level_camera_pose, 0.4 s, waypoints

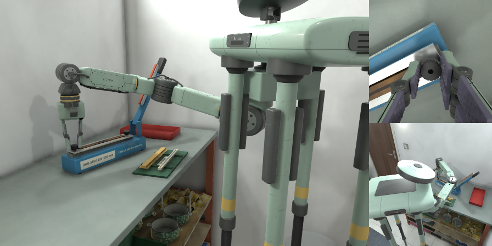R -390 331 1032, 0 100 0, -90 0 -44, 24. Base. Camera 436, 0 24 97, 100 -1 0
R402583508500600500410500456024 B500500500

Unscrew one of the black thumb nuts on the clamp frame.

R402582508500600500472500404014
